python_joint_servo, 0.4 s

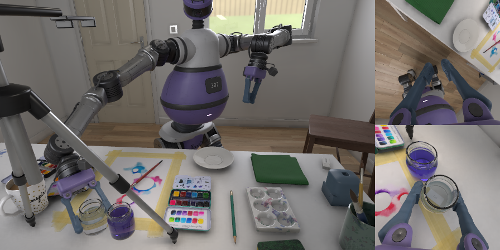R joints 50 67 -61 27 142 -48 104, 533 -770 772, 76 7 -64, 9 -100 0, 63. L joints 99 -1 -95 73 -77 71 -102, 491 -129 929, 4 -30 -95, 8 -95 30, 18. Torso joints 145. Camera 1018 -836 1211, -73 55 -41, 62 79 -3
right.servo_j([0.881, 1.174, -1.073, 0.475, 2.474, -0.845, 1.822])
right.gripper.move(0.063)
left.servo_j([1.736, -0.015, -1.653, 1.282, -1.337, 1.237, -1.777])
left.gripper.move(0.018)
torso.move(0.145)

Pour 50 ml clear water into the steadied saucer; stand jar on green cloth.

right.servo_j([0.881, 1.182, -1.074, 0.490, 2.471, -0.841, 1.831])
right.gripper.move(0.053)
left.servo_j([1.619, -0.083, -1.707, 1.232, -1.419, 1.011, -1.729])
